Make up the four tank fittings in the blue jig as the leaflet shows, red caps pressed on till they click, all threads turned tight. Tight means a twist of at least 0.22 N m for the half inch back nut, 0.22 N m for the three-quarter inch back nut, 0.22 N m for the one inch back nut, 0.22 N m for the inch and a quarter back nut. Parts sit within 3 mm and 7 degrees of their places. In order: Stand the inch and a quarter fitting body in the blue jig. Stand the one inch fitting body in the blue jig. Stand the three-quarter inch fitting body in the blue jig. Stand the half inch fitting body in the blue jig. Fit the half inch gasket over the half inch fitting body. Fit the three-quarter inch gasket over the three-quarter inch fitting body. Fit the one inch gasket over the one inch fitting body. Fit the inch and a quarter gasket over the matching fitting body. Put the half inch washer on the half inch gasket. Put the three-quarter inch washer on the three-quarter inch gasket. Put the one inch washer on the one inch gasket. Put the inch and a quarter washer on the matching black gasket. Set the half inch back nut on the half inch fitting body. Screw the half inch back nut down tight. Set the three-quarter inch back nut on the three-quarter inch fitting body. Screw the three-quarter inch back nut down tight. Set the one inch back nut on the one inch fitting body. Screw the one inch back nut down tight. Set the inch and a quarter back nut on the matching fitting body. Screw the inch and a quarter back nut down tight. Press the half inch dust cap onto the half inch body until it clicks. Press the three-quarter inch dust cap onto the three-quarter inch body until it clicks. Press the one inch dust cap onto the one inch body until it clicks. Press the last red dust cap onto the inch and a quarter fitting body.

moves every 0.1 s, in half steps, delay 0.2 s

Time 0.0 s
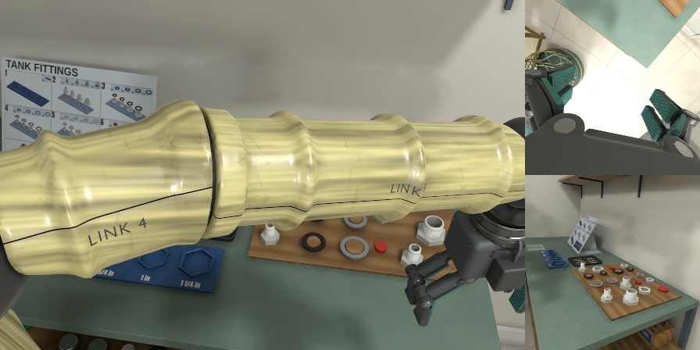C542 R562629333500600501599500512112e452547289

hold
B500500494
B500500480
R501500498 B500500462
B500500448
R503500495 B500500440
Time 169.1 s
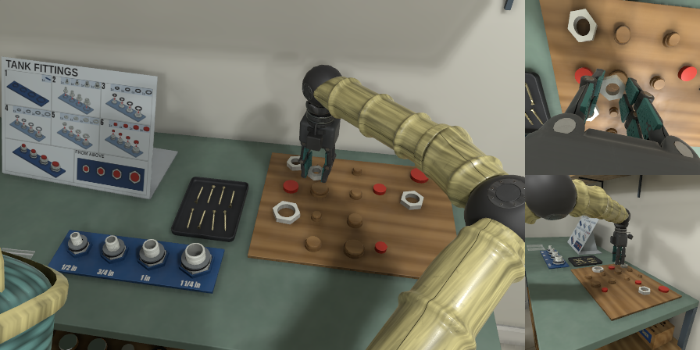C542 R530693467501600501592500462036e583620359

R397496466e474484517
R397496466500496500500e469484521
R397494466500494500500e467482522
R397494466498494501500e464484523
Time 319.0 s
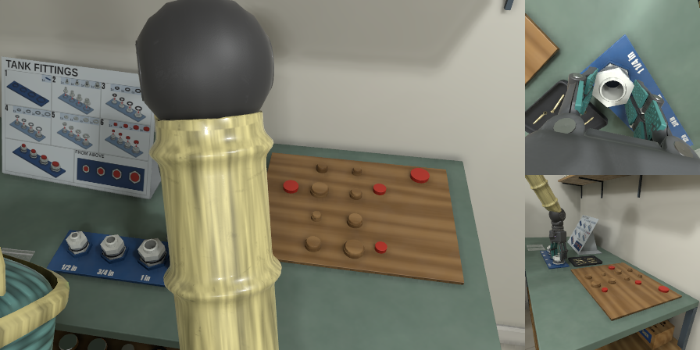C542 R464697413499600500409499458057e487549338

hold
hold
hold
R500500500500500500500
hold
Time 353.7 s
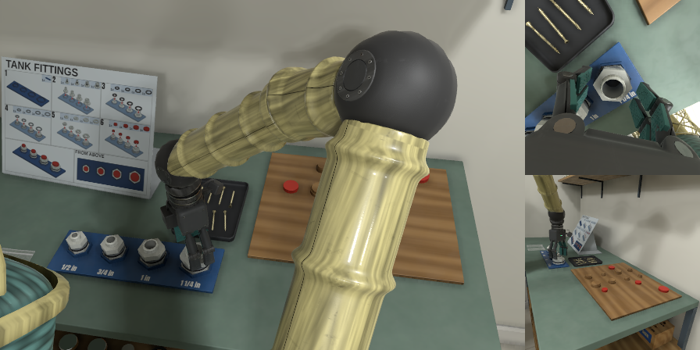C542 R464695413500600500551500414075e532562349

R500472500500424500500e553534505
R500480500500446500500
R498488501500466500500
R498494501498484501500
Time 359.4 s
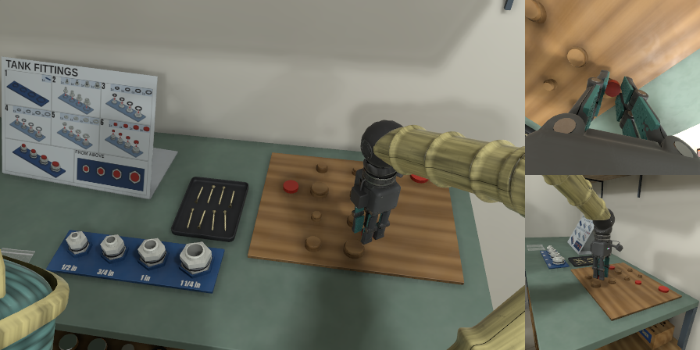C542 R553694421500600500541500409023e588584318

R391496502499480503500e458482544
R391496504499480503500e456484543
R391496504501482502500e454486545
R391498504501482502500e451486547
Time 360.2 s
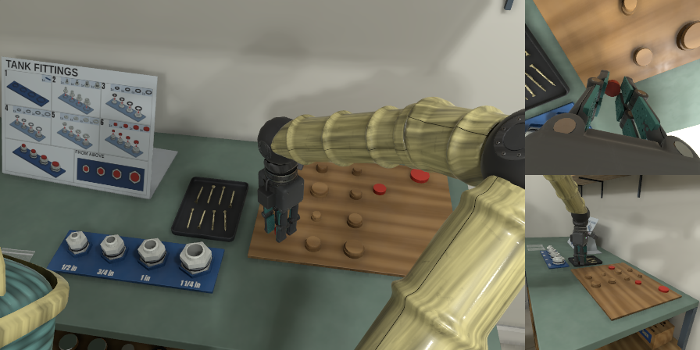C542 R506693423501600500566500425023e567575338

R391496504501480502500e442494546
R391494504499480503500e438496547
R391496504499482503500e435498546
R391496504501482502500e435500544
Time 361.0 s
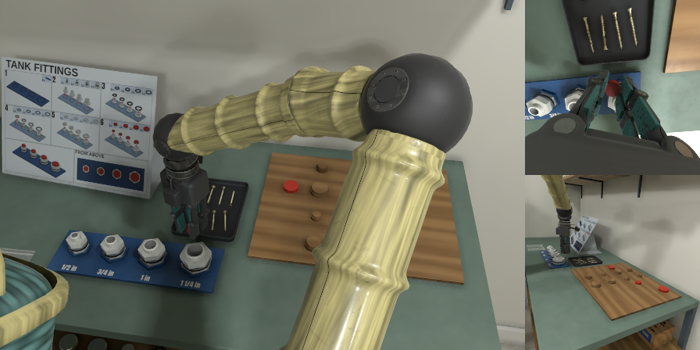C542 R459691424500600500585500447023e539573358

R391498504501480502500e428510537
R391498504501482502500e426512536
R393498503500482500500e425516534
R393498503500480500500e424518532
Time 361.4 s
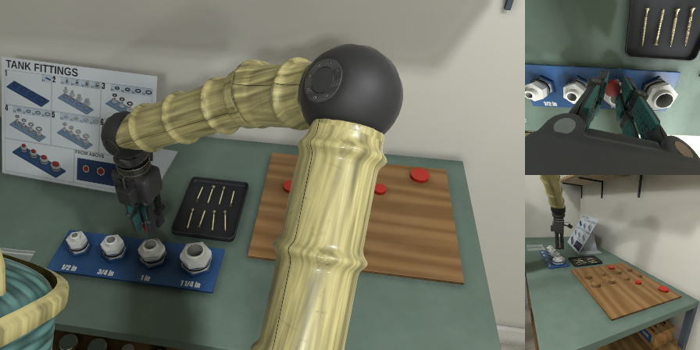C542 R436690425501600500592499460023e523575366

R393500503501480502500e426520530
R404500504501482502500e432520523
R418500503501486502500e441518518
R443502501501490502500e458514514
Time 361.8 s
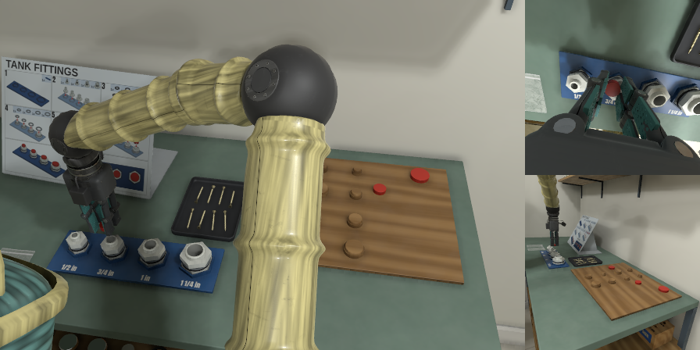C542 R412690426501600500597499474023e506579374

R466502501501494502500e475508508
R485500501e491506503
R496500499500498500500e498502501
hold
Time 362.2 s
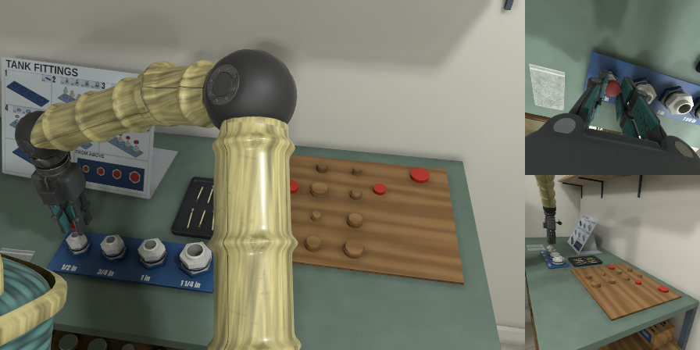C542 R399690427500600500598500482023e496582377

R500500500500500500500
hold
hold
hold
hold
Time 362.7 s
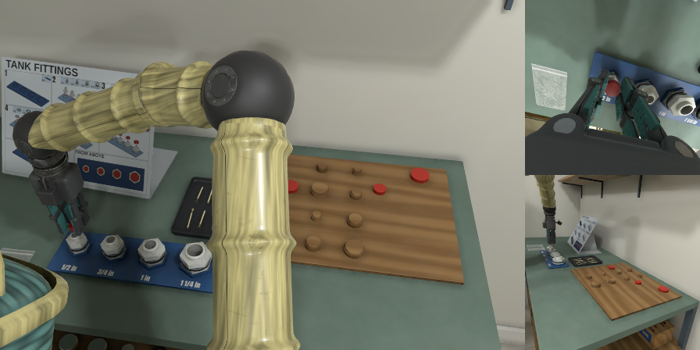C542 R398690427500600500599500483023e495582377

hold
R499500496
R497502492
R499504490
R499504490
R497504491
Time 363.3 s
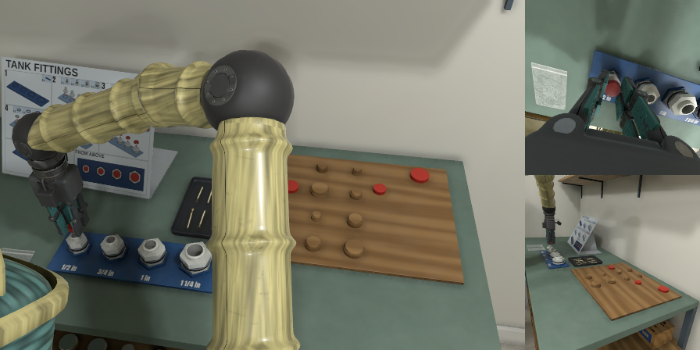C542 R398690426500600500599500483023e495582377

R497506491
R498508494
R499508498
R498510501
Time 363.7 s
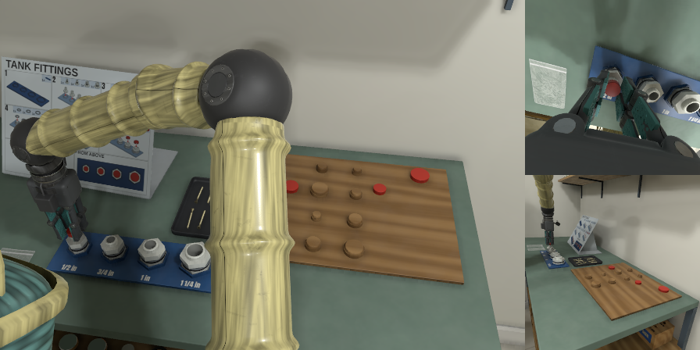C542 R398692424500600500599500483023e494581376

R499510503
R499508503
R501508502
R500508500e502508506
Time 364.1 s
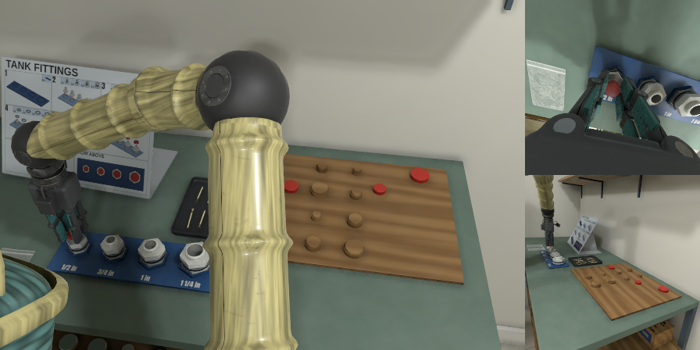C542 R397694424500600500599500483023e494582377

R500510500
R500510500
R500510500
R500514500
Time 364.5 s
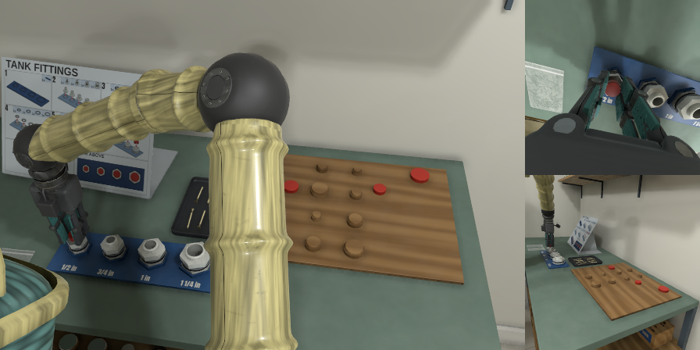C542 R397695424500600500599500483023e494583378

R500516500
R500520500
R500524500
R500526500
hold
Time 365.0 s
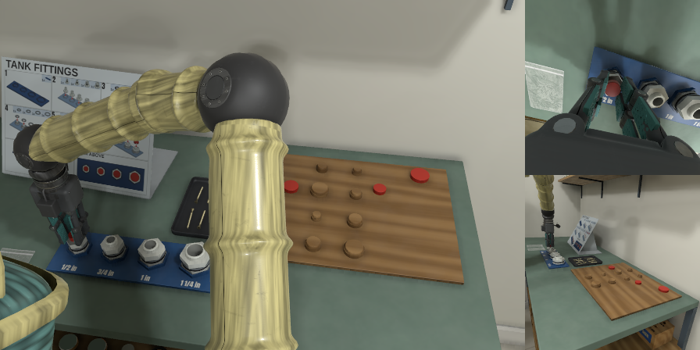C542 R397696424500600500598500483023e493583378

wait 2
R500518500
R500514500
R499512498
R499516498
R499520498
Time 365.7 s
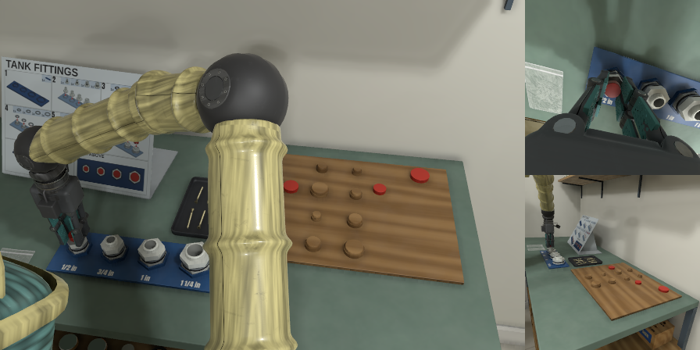C542 R397696424500600500598500483023e493583378

R499524498
R500528500
R500532500
R500532500
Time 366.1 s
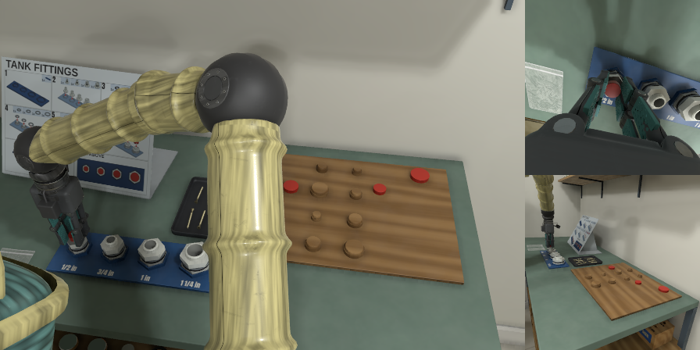C542 R397696424500600501598500483023e493583378

hold
hold
R500514500499500498513e503508508
R502500499e505502502
R502488499
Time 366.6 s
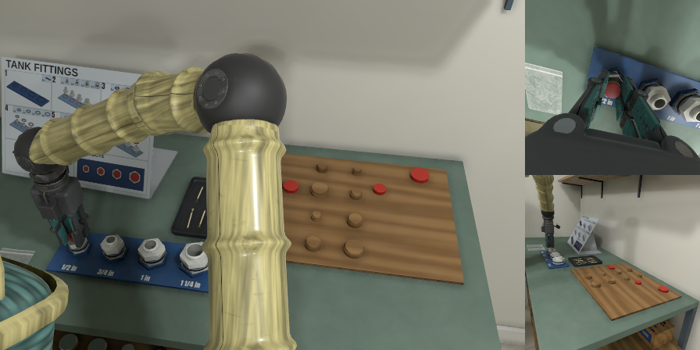C542 R397697424500600501598500483023e493583378

R506474500500500500509
R525462504
R548460511
R577472520e572492488
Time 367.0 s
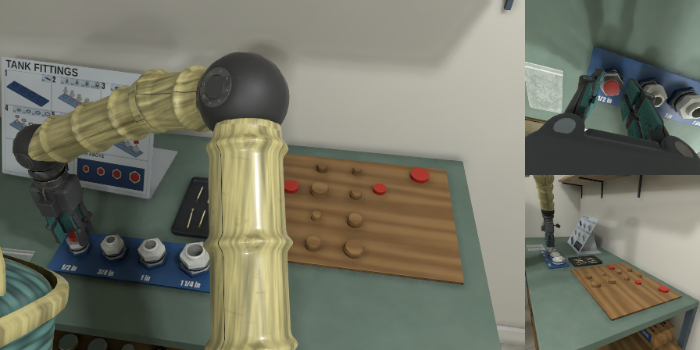C542 R398694424501600500598499482045e494582377

R595488524500498500500e586502491
R605498527e587502489
R604498525498498501500e584502486
R603498524500498500500e581504485
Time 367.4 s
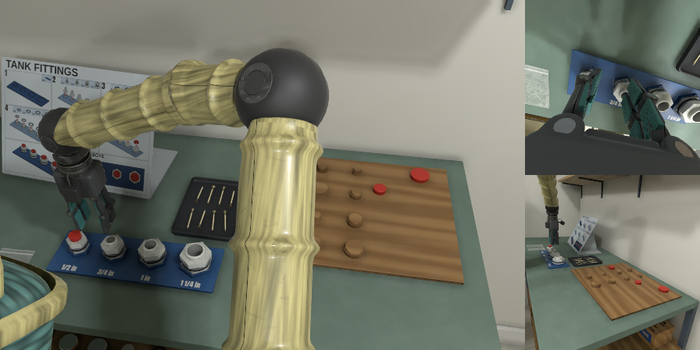C542 R413689428500600501599500483045e508580374

R606500525e581506483
R604498525499498498500e578508480
R604498525e573512479
R602498526500498500500e572512477
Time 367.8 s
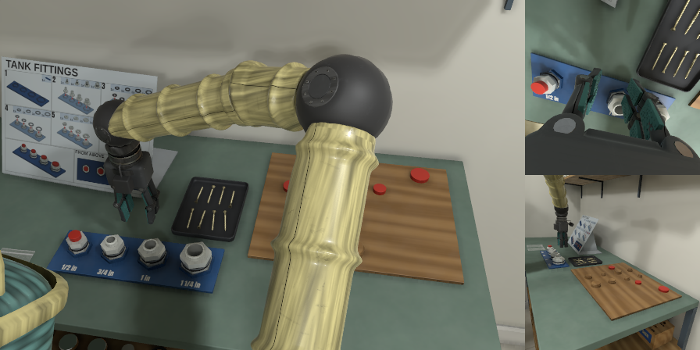C542 R436688433500600500599500484045e526581371

R604498525500498500500e570512476
R604498525e568514477
R604500525501498497500e566516475
R604500525e563518474
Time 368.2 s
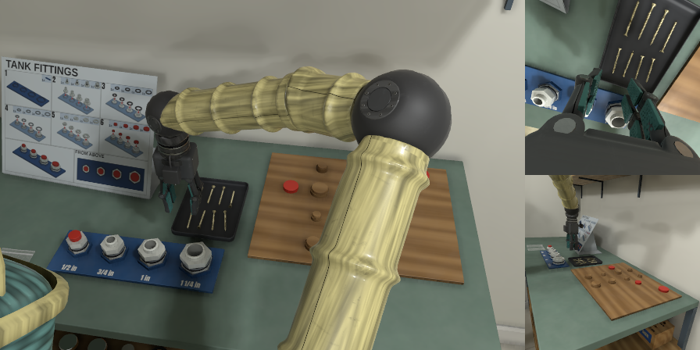C542 R459688439499600500599501486045e543584366

R604498525499498498500e559518475
R604498525e557520474
R602498526500498500500e555520475
R604498525e550520474
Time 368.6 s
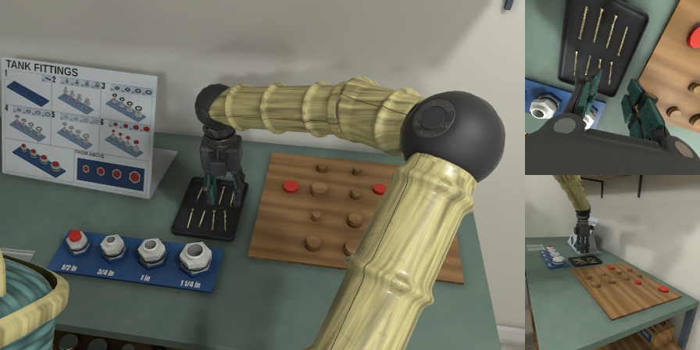C542 R482688444500600500599500487045e557588360

R604498525502498499500e547520475
R602500526e545522476
R604498525499498498500e542524479
R604500525499498498500e538524483
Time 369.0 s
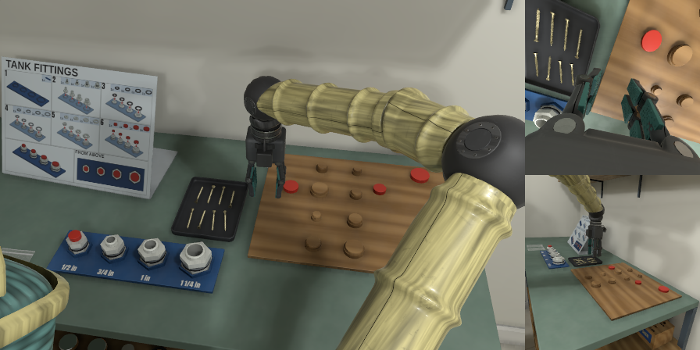C542 R505688450499600500599501489045e569593355

R602504526e535524484
R602510526e531526487
R602514526501498497500e530530490
R604518525
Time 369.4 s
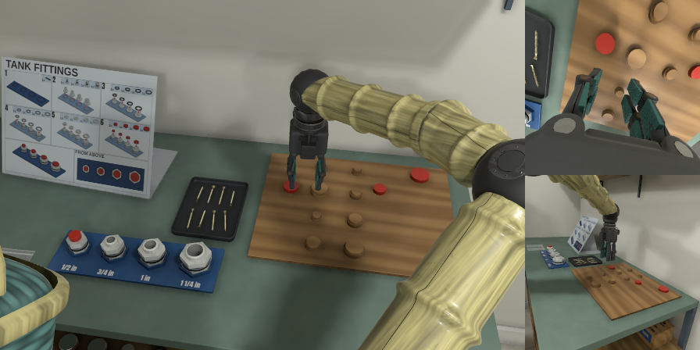C542 R528688455499600500600501490045e578598350

R601522524
R600526525500500500500e521534499
R595528524e520538504
R586530521e516534505
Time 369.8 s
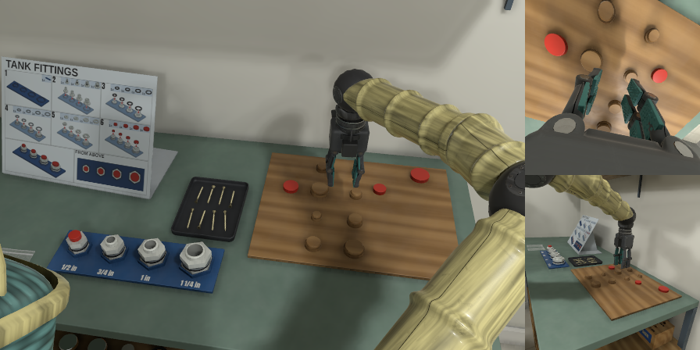C542 R551692461500600500600500491045e584605349

R572528518e512528504
R549520513
R529512509
R512504504
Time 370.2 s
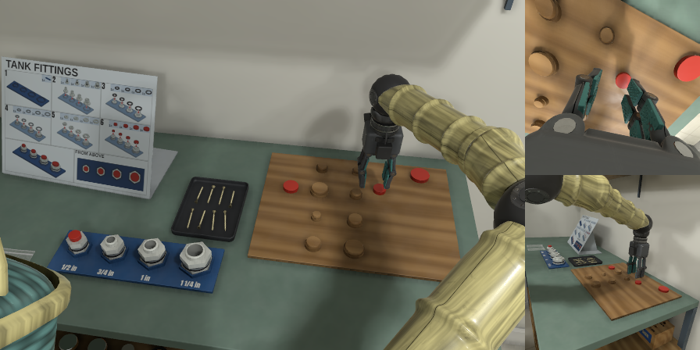C542 R570698465499600500600501491045e587613350

R502502499
hold
hold
R498498501
